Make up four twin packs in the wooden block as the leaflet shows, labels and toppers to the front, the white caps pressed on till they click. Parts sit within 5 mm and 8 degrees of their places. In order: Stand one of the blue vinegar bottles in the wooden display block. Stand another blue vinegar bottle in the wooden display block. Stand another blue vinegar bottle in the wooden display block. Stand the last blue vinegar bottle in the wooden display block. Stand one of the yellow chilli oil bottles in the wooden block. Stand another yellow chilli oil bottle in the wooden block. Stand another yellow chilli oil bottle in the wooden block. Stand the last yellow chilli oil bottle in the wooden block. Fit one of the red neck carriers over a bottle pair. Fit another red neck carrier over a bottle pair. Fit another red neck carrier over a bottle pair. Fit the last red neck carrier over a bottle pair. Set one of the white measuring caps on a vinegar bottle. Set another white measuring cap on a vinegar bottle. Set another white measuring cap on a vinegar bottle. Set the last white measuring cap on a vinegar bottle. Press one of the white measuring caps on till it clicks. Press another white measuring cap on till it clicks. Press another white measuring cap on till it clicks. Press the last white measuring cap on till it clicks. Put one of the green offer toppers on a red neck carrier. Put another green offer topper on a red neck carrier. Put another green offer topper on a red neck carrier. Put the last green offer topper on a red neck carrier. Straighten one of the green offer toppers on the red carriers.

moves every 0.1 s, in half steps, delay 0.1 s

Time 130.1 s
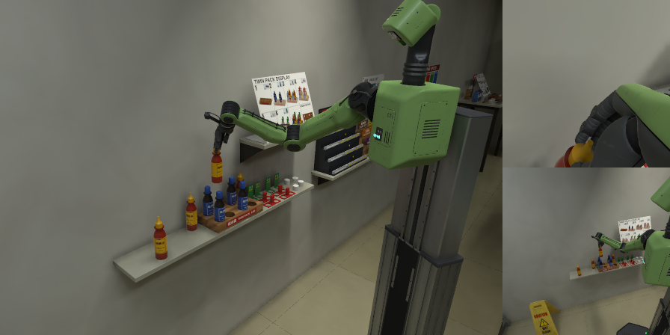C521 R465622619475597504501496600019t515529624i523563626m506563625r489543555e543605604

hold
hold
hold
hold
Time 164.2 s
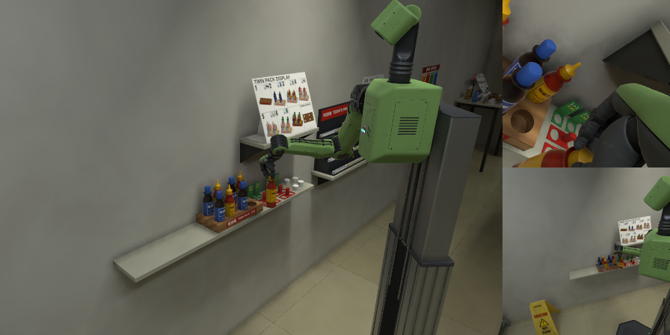C521 R522661641522595520441497581016t516529624i523557625m507564626r490543556e599622628

R419492536503480497500
R432498542503488495500t500514496m499490496
R454508533501494497500
R475516520498498501500
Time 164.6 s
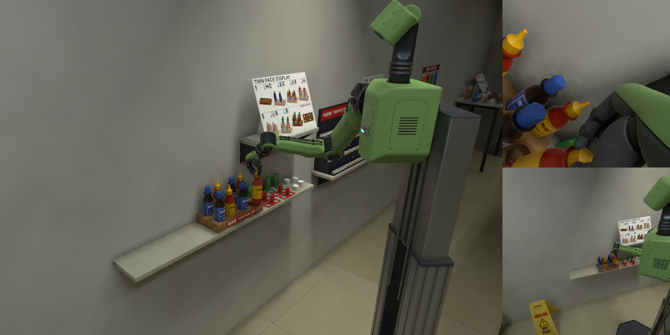C521 R506660648521594525429497571016t516530624i523557625m506564626r490543556e588622626

R492512509
hold
hold
R499498498t499513496m500490495
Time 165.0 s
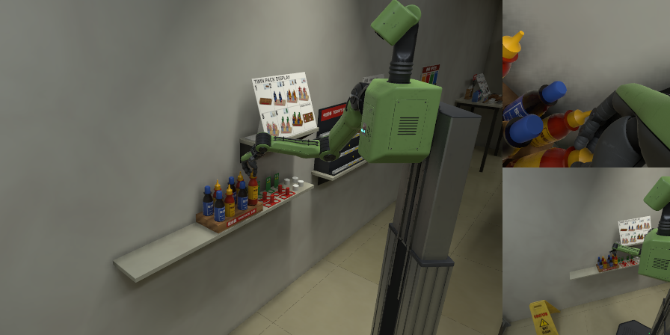C521 R503662651520595525429497570016t516530624i523557625m506564626r490543556e585622625

hold
R496500499500498500500
R488502502
R486506502498498501500
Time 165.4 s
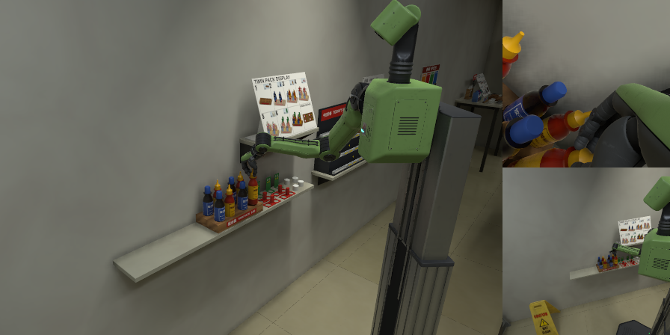C521 R503662651520595525428497570016t516529624i523557625m506564626r490543556e585622625

R492516500498498501500t498514496i500497499
R502522499499498503500
R508526498499496504500
R508524498499496504500
